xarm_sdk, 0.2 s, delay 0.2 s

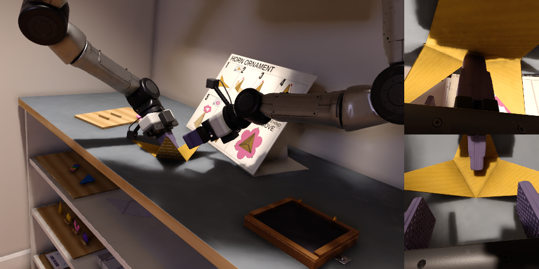R 223 40 89, 38 71 -60, 91 -40 10, 94. L 277 121 23, -35 -58 -73, 85 -52 0, 0. Base. Camera -689 -8 382, 95 5 -31, 8 -99 11
right.set_servo_cartesian([223.1, 40.4, 89.3, 170.4, -52.6, 74.0])
right.set_gripper_position(850)
left.set_servo_cartesian([276.9, 121.1, 22.9, 179.8, 42.9, 58.6])
left.set_gripper_position(0)
base.move(0.0, 0.0, 0.0)

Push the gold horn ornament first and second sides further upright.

right.set_servo_cartesian([220.5, 31.9, 87.2, 179.9, -59.9, 58.8])
left.set_servo_cartesian([275.9, 121.4, 19.0, 180.0, 42.7, 58.6])
left.set_gripper_position(33)
